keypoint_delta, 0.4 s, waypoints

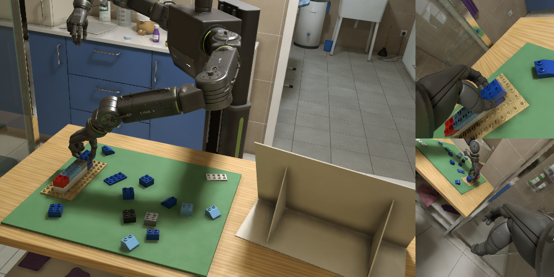R -443 475 1602, 0 100 0, -12 0 -99, 53, tips 13 6 104, 20 72 106, 6 72 105, -8 34 55, -18 33 50. L -312 685 1105, 0 100 1, 96 0 -29, 26, tips 13 -19 104, 20 -57 105, 6 -57 105, -8 -36 47, -18 -35 43. Base. Camera 742, 4 47 88, 100 -9 0

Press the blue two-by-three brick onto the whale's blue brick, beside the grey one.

R500500500500500496501500505t500500500i500500500m500501500r500500500l500500500 L500512501486500503513500495t503474491i498514496m499513495r500501501l500500500 B500500500
